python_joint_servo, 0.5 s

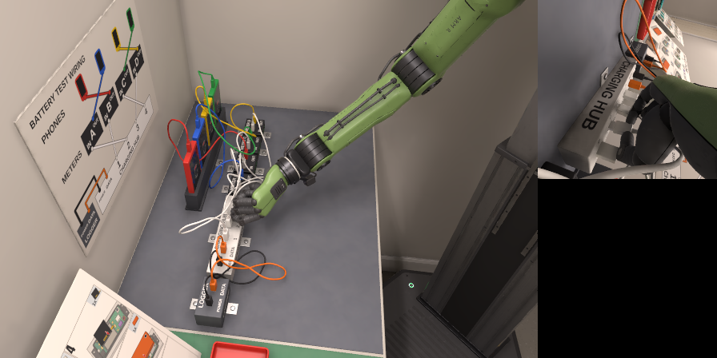R joints -9 25 73 7 -50, 493 -404 59, 67 -64 -39, 69 72 0, 4, tips 17 33 106, 19 60 108, 7 45 63, -10 43 55. Torso joints 876. Base. Camera 807 157 824, -41 -55 -73, -80 60 0
arm.servo_j([-0.154, 0.436, 1.273, 0.122, -0.867])
arm.gripper.move(0.004)
arm.move_thumb(0.017, 0.033, 0.106)
arm.move_index(0.019, 0.060, 0.108)
arm.move_middle(0.007, 0.045, 0.063)
arm.move_ring(-0.010, 0.043, 0.055)
torso.move(0.876)
base.move(0.000, 0.000, 0.000)

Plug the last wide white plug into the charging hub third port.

arm.servo_j([-0.148, 0.437, 1.251, 0.137, -0.867])
arm.gripper.move(0.000)
arm.move_thumb(0.021, 0.052, 0.095)
arm.move_index(0.022, 0.040, 0.094)
base.move(0.000, 0.000, 0.001)
